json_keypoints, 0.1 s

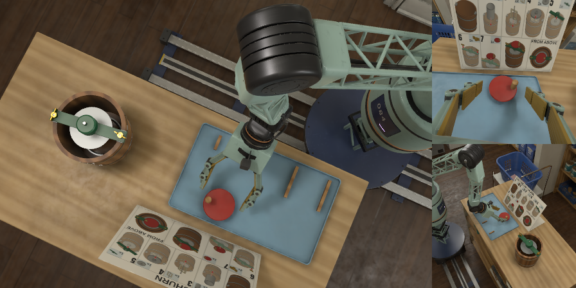R 685 35 78, 53 43 -73, 63 -78 0, 125. Base. Camera 738 70 1506, -6 -13 -99, -93 37 1
{"arm": {"points": [620.7, -16.3, 165.7, 639.1, 91.7, 78.2, 730.0, -21.6, 78.0]}, "base": [0.0, 0.0, 0.000]}

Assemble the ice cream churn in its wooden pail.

{"arm": {"points": [632.3, -5.1, 145.7, 649.8, 103.0, 58.1, 741.7, -9.5, 58.0]}, "base": [0.0, -0.1, 0.000]}
